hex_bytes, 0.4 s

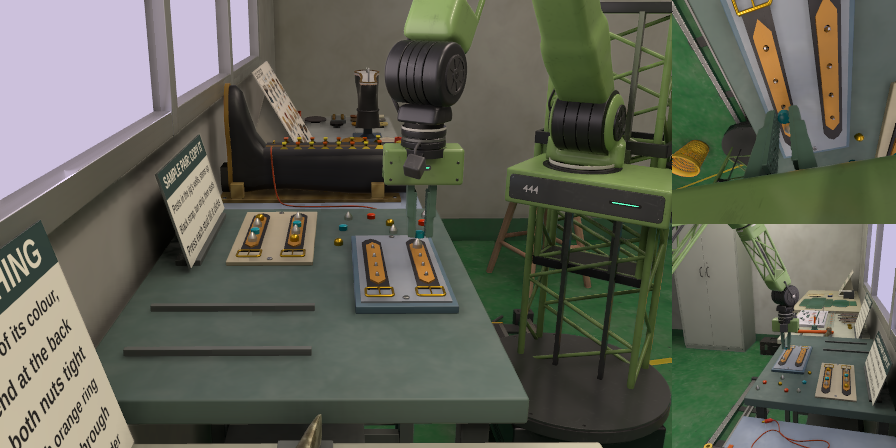R 123 331 971, -1 100 0, -100 -1 0, 14. Base. Camera 1181, 0 30 95, 100 0 0

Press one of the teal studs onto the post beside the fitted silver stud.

8097E6821800800800FFF800800800
